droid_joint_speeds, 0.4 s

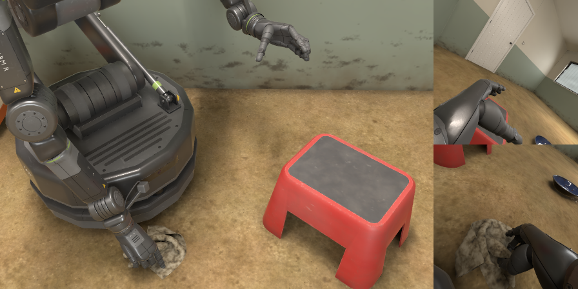R joints 36 4 -65 21 -80 -10 143, 331 -121 24, -21 12 -97, 98 8 -21, 34, tips 16 30 124, 21 102 125, 4 55 126, -12 54 122, -28 49 109. L joints -28 36 7 101 27 43 80, 351 359 460, 71 -68 -18, -70 -68 -20, 96, tips 15 12 123, 21 -106 124, 4 -106 125, -13 -107 122, -28 -104 102. Torso joints 18. Camera 967 -396 1103, -54 46 -71, 67 74 -3

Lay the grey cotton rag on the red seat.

[0.00, -0.01, -0.02, -0.01, -0.03, -0.01, 0.05, 0.85, 0.000, 0.010, 0.000, 0.000, 0.000, 0.000, 0.000, -0.014, 0.001, 0.000, -0.011, 0.000, 0.000, 0.000, 0.000, 0.00, 0.00, 0.00, 0.00, 0.00, 0.00, 0.00, 0.00, 0.000, 0.000, 0.000, 0.000, 0.000, 0.000, 0.000, 0.000, 0.000, 0.000, 0.000, 0.000, 0.000, 0.000, 0.000, 0.000]
